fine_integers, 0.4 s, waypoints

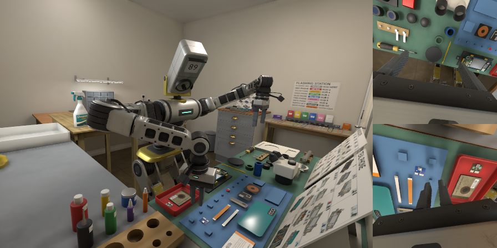R 416 -279 53, -1 9 -100, -93 -37 -2, 17. L 419 228 258, 0 0 -100, 0 -100 0, 110. Base. Camera 707 -707 430, -63 75 -22, 76 65 6
41648,-27905,5311,-25370,17267,968,1682,41934,22785,25795,31416,16,7,11000,0,0,0

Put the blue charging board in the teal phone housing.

45380,-29012,2952,-20850,22230,1204,1682,41916,22785,25731,31413,25,-3,11000,-2,0,-3
